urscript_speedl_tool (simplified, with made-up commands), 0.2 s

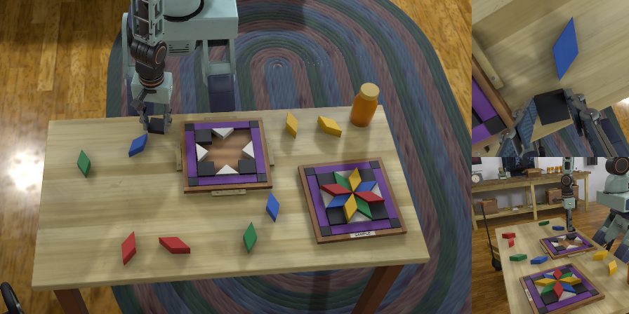R -161 1301 1034, 0 100 0, -99 0 12, 44. Base. Camera 1334, 4 81 58, 100 -4 0

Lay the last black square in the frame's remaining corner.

speedl(in_tool([0.000, -0.003, -0.047, 0.00, 0.00, 0.00]), a=5)
rq_move(184)
set_base([0.000, 0.000, 0.00])
